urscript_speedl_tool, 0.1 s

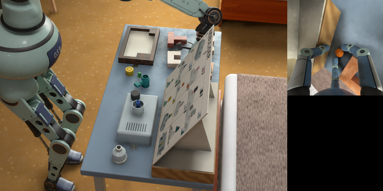R 184 1210 1341, -23 82 -53, 31 58 76, 37, tips 0 -26 147, 23 13 147, -23 14 147. Base. Camera 1237, -1 69 72, 100 1 0

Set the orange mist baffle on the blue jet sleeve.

speedl(in_tool([0.000, 0.000, 0.000, 0.00, 0.00, 0.00]), a=5)
rq_move(207)
set_thumb([0.000, 0.000, 0.000])
set_index([-0.008, -0.013, 0.001])
set_middle([0.009, -0.005, 0.001])
set_base([0.000, 0.000, 0.00])
